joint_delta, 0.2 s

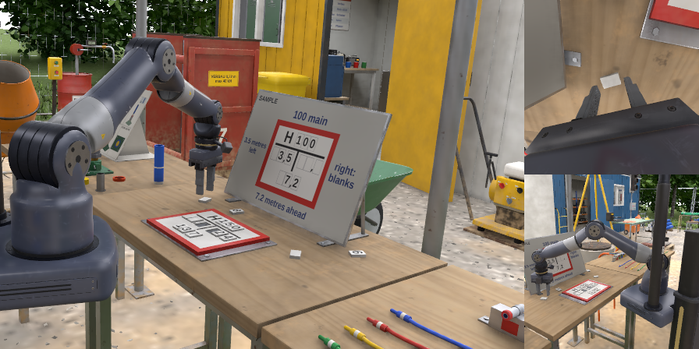R joints -49 68 43 0 69 95, 472 478 40, 0 -1 -100, -72 -70 0, 45. Torso joints 516. Base. Camera 70 -1060 486, 34 91 -24, 94 -34 6

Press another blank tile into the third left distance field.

R500508496500495500500 B500500500
